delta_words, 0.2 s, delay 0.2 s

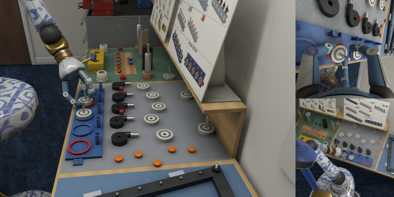R -205 440 791, 51 76 -40, -22 -33 -92, 44, tips 0 -33 146, 18 11 143, -30 18 146. Base. Camera 479, 1 49 87, 100 -1 0

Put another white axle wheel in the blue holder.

R tipaway 0 close 19t500508498i496498498m510492497
